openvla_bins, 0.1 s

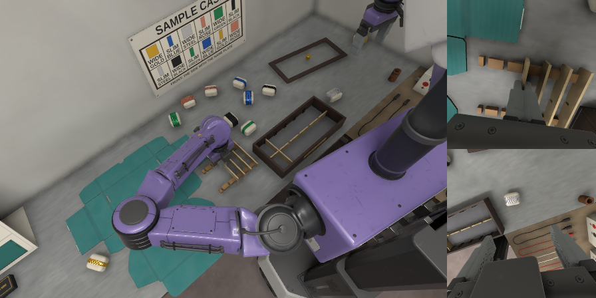R 474 -345 821, 10 50 86, 87 -46 17, 94. L -5 49 919, 9 51 86, 76 -59 26, 3. Base. Camera 846, -10 -50 -86

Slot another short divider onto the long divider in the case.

128 128 128 128 128 128 255 127 119 113 128 128 128 0 128 128 128
